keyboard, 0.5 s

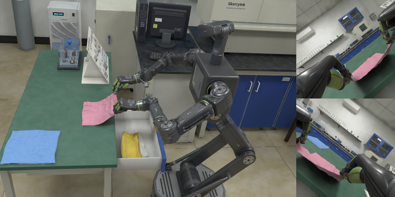R -112 1015 1603, -58 79 -19, -76 -61 -24, 0, tips 14 42 125, 25 45 124, 7 50 127, -10 43 56, -22 42 51. L -91 1019 1405, -62 78 6, 78 62 -6, 0, tips 15 -35 124, 24 -46 124, 7 -45 124, -10 -43 56, -22 -42 51. Base. Camera 1918, 5 55 84, 100 -9 0

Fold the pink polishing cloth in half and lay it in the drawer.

R> a1 r43 s1 i3 e1 l8 L> a1 r44 s4 k1 q1 l8
